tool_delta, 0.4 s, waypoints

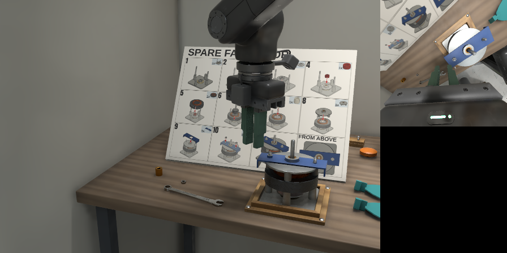R 118 264 740, 0 100 0, 59 0 -81, 19. Base. Camera 383, -1 30 95, 100 2 0

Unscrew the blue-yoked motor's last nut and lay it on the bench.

R517528498500500551500 B500500500
